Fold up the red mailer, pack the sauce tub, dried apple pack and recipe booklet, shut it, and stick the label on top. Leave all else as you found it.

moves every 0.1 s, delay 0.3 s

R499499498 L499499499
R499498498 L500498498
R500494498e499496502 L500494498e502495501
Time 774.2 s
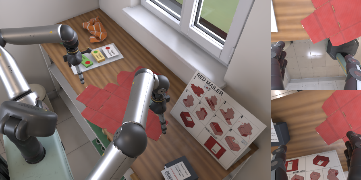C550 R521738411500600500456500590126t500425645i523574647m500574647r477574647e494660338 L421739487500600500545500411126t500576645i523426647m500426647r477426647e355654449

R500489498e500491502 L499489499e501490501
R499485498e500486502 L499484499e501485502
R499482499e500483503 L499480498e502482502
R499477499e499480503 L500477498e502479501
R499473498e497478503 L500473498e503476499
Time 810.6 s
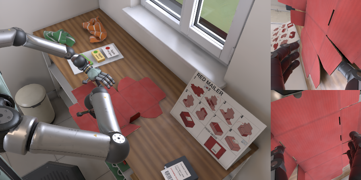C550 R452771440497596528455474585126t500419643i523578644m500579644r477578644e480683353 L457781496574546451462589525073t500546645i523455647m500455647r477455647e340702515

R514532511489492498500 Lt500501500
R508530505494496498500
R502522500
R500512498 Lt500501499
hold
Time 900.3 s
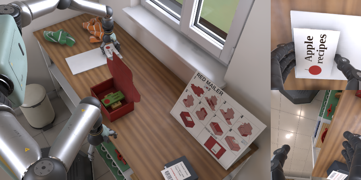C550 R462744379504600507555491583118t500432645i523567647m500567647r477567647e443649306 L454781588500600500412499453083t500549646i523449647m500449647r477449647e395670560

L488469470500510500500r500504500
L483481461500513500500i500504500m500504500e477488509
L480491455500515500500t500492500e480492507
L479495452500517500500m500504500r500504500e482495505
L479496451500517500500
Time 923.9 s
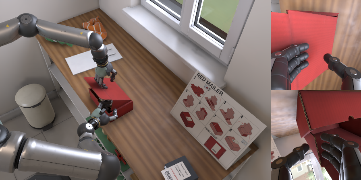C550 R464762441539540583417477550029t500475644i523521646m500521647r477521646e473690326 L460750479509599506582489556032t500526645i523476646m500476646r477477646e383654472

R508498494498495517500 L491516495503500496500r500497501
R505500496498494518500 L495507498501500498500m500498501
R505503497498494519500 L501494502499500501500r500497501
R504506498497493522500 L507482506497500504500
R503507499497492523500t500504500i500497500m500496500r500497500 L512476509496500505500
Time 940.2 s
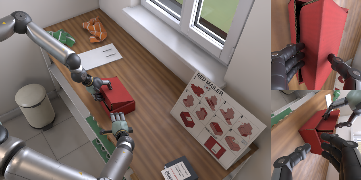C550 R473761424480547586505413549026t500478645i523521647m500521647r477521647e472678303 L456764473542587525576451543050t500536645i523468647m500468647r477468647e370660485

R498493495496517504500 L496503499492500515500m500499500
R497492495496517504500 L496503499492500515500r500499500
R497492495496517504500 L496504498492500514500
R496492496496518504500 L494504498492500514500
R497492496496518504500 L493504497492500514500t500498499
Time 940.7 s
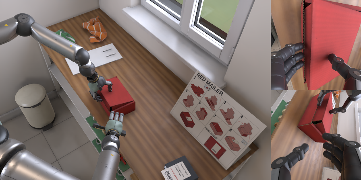C550 R473758421505553584529418550030t500475645i523523647m500523646r477523647e470676297 L455766472519597511585478548053t500537645i523465646m500466646r477466646e378661478

R497492496496517504500 L492505497492500515500
R497493495496517504500 L493505497493500512500
R498492495496518504500 L497505496496500506500t500498500
R498493496496515503500e505499512 L498505498499500502500
R497496499498508501500e504498509 L496506498
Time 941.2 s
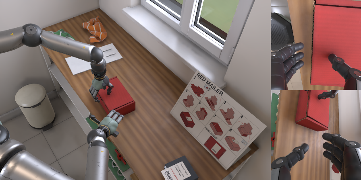C550 R472754419527561575551425542031t500475645i523523647m500523646r477523647e470676297 L452768471493600496586508550053t500537645i523465646m500466647r477466646e390667460

hold
Lt500501501
hold
hold
Lt500503501
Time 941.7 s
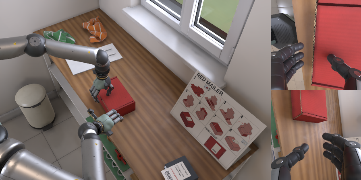C550 R472752417537565566561429535031t500475645i523523647m500523646r477523647e471676299 L452768471491599495586510550051t500534644i523465646m500466647r477466646e391669457

Lt500503502
R499499501 Lt500504502
R499500501
Lt500505502
R499500501
Lt500506502
hold
L494502498t500509501i500499500m500498500r500498500
L494491499499501501500t500510501i500498500m500497500r500497500
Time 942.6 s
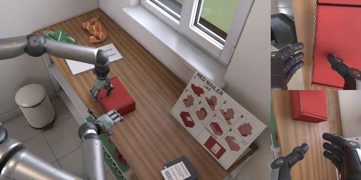C550 R472752417537565567561429535031t500475645i523523647m500523646r477523647e471676300 L452768471491599495586510550050t500534645i523465646m500466647r477466646e391668457

L491480505500503498500t500499500i500502500m500503500r500502500
L484474520501506493500t500490499i500506500m500507500r500507500
L477473533502509489500t500488499i500510500m500511500r500510500
L474475538503510487500t500489499i500511500m500511500r500512500
L474478538503511486500t500495500i500504500m500505500r500505500
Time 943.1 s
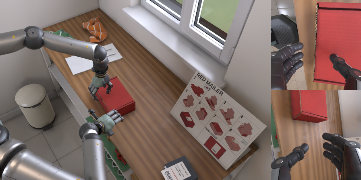C550 R473752417537565567561429535031t500475645i523523647m500523646r477523647e471676300 L449762474495600496589506546051t500536645i523467646m500467647r477467646e384661471

L476480537502511486500t500495500i500504500m500504500r500505500
L476479538503511486500t500499500i500500501m500501500r500501500
L475480538503511486500t500493498i500503499m500504499r500503499
L474481539503511486500t500498500i500501500m500501500r500501500
L474481540503511486500t500496499i500502499m500502499r500502500
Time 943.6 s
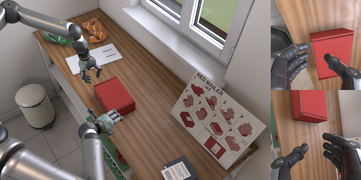C550 R472752418537565567561429535031t500475645i523523647m500523646r477523647e471676299 L436750495520598501594480526032t500526645i523476647m500477647r477477646e353650497

L477482535503510488500t500501501i500499501m500500501r500499501
L487490519501505493500t500499500i500500501m500501500r500500501
L497497504t500494498i500503499m500504499r500503499
L501500499500500500500t500500501i500502500m500499500r500501500
Lt500501501
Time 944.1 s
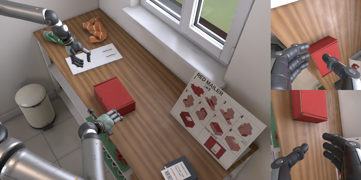C550 R472752418537565567561429536031t500475645i523523647m500523646r477523647e471676299 L425741513541591500591459509027t500524645i523476647m500479647r477478647e326649505

L499499499
Lm500499500
hold
L498498499
hold
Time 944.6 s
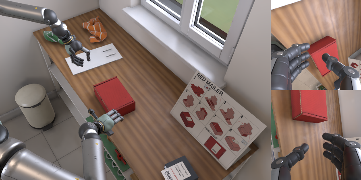C550 R472752418537565567561429535031t500475645i523523647m500523646r477523647e471676299 L425741513541591500591459509027t500523645i523478647m500478647r477479647e326649505

hold
hold
R512489477499503498500
R525480454498507496500
R529476445498508495500
R529477445498507494500
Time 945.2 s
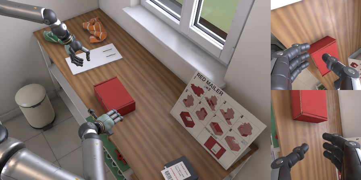C550 R473752417537565566561429535031t500475645i523523647m500523646r477523647e470674296 L425741513541591500591459509027t500523645i523478647m500478646r477479647e326649505

R530478447498507494500
R530481448497508494500
R529489448497509493500
R530497447497510492500
R528507449497509493500e483493485
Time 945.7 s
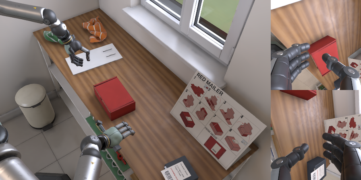C550 R490739387553563557558424530031t500475645i523523647m500523646r477523647e456660272 L425741513541591500591459509027t500523645i523478647m500478646r477479647e326649505

R526516452498509493500e490500492
R526524456499508491500
R526532461500507490500
R522540475501507489500
R519545488502506488500
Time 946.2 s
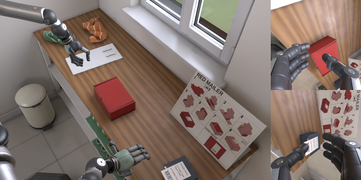C550 R507743359570557544552418524031t500475645i523523647m500523646r477523647e448656264 L425741513541591500591459509027t500523645i523478647m500478646r477479647e326649505

R516549499504503488500
R512547505505501488500
R505529506504501492500 L498499500
R500508503
hold
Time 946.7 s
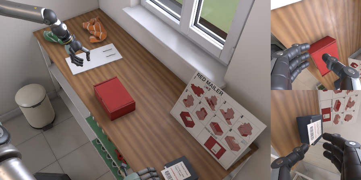C550 R519766350583539539536408517031t500475645i523523647m500523646r477523647e461678282 L425741513541591500591459509027t500523645i523478647m500478646r477479647e326649505

hold
hold
hold
R500499501
hold
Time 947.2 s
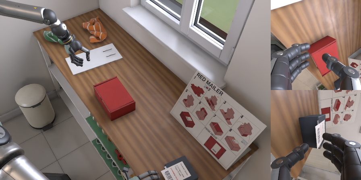C550 R519771351585535539532406514031t500475645i523523647m500523646r477523647e462681285 L425741513541591500591459509027t500523645i523478647m500478646r477479647e326649505

hold
hold
R509503502
R518508505499499499500t500502500i500498500m500499500r500498500
R520506507t500505500i500495500m500495500r500495500
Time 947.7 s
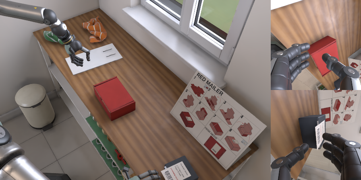C550 R520771351585535539532406514031t500475645i523523647m500523646r477523647e462681285 L425741513541591500591459509027t500523645i523478647m500478646r477479647e326649505

R517502507i500495500
R515499507t500505500i500495500m500495500r500495500e505499508
R512499506t500505500i500495500m500495500r500495500
R507499504t500505500i500495500m500495500r500495500
Rt500505500i500495500m500495500r500495500
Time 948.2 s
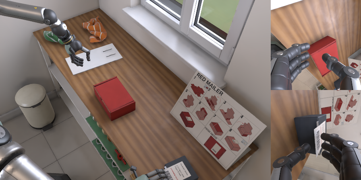C550 R530774354585534540531406515022t500479645i523518647m500519646r477519647e464683289 L425741513541591500591459509027t500523645i523478647m500478646r477479647e326649505

Rt500505500i500495500m500495500r500495500
Rt500505500i500495500m500495500r500495500
Rt500505500i500494500m500495500r500495500
Rt500505500i500494500m500495500r500495500
Rt500505500i500495500m500495500r500495500
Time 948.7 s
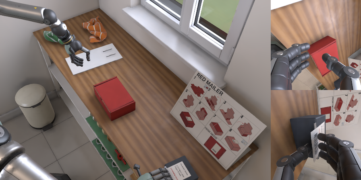C550 R532774355585534539531406515007t500486645i523511647m500511647r477511647e464683290 L425741513541591500591459509027t500523645i523478647m500478646r477479647e326649505

Rt500505500i500499500m500496500r500495500
Rt500502499i500497498m500499499r500499499
R500499500t500505498i500496498m500498499r500498499
Rt500508496i500494498m500496498r500496498
Rt500508496i500494498r500496498
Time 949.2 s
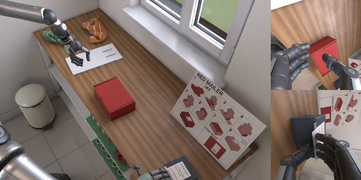C550 R532774355585534539531406515000t500490646i523507647m500507647r477507647e464683290 L425741513541591500591459509027t500523645i523478647m500478646r477479647e326649505

R497496499t500509496i500493498m500495498r500495498 L500499499500502499500t500496500i500504500m500503500r500504500
R493492497 L503500497499505498500t500495500i500505500m500505500r500505500
R488490495 L505500496499506497500t500495500i500505500r500505500
R486488494t500507497m500494498 L506499496499506496500t500495500i500505500m500505500r500505500
R488487494i500497498m500493497 L505499497499507496500t500498500i500501500m500501500r500502500
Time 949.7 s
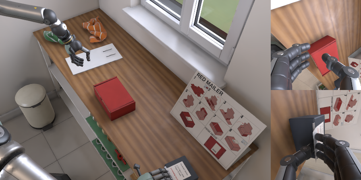C550 R531772355585534540531406515000t500492644i523505647m500507647r477505646e464682289 L426741513542591498591458506022t500521645i523481647m500480646r477481647e326649505

R489487495t500504498i500498498 L506500497498507496500t500491497i500505499m500504499r500505499
R489483496 L506501496498507497500t500499500i500502500m500502500r500501500
R487476495i500499500 L506501496499507497500t500495498i500503499m500502499r500503499
R483470493 L506500497499506496500t500502501i500499500m500500501r500499500
R478467490 L505500496499506496500i500499500
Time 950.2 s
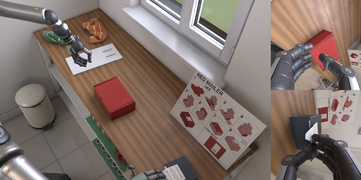C550 R525765352585534539531406515000t500494644i523501644m500507647r477502645e462677283 L430741511547588490588453495010t500513644i523486646m500486646r477487646e327651505

R474469500 L505500496499507495500
R472476519501499500500 L505500496499506495500
R473485536 L506501497499506496500
R475492548500499500500e516522526 L507501498499507496500
R478497553500499499500e521528537 L507501498499506496500
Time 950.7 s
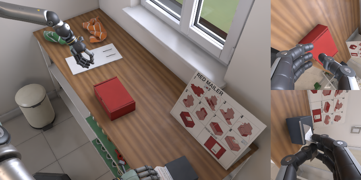C550 R513750353585534540531406515000t500494644i523500645m500507647r477502645e457669275 L434742508552584482583446486012t500515645i523486646m500485647r477486646e327653505

R478497556500498499500e517534541 L506501496498506496500
R477497555e508541537 L505500496499506495500
R477497554500499500500m500492497e499547534 L505499496499506495500
R477497554e491552534 L505499496499506495500
R478497553500499499500e484553535 L507500495499506495500
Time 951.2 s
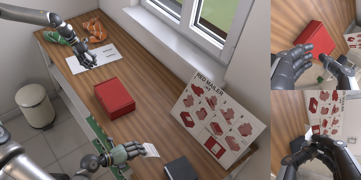C550 R501747382584534542531406516000t500494644i523500645m500507647r477502645e465685292 L438743507555579474576439477012t500515645i523486646m500485647r477486646e330656505

R477497554e477555537 L508502495500506495500
R477497555500499500500e469555538 L509503494500506495500
R478497553501499500500e463551539 L508504494499505495500
R478496553501498499500e457548542 L507504493499505495500
R478496553e452542545 L507505494500505496500
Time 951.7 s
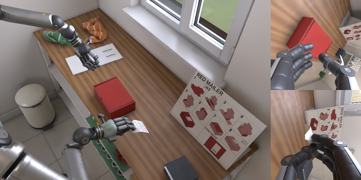C550 R489746412583535543531406516000t500494644i523500645m500507647r477502645e454714312 L443743504559574466567433470012t500515645i523486646m500485647r477486646e333659504

R478496553e447535548 L507506494500504496500
R478496553500498500500t500504499m500491496r500499500e444528549 L507508493499503497500
R477497554e449518551 L507509492500503497500
R478497554e465505552 L507509492500502498500
R478496554e479495552 L507508492500502498500
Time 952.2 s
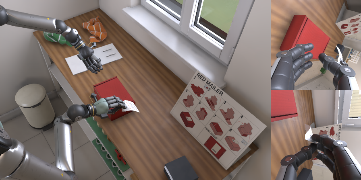C550 R478745441582535545530406517000t500493644i523500645m500507647r477502645e427736337 L448747501561569460559427465012t500515645i523486646m500485647r477486646e337663503

R478496554501498500500 L508508493500502498500
R479496553 L508508492500502498500
R483497540 L506506493500502498500
R491497517
R498498501500499500500
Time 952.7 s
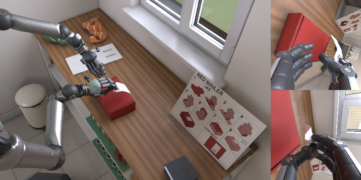C550 R466744472582534547530406517000t500493644i523500645m500507647r477501645e412734365 L452752498562566457555425463012t500515645i523486646m500485647r477486646e342668501

hold
hold
hold
hold
R500499497 L501499499
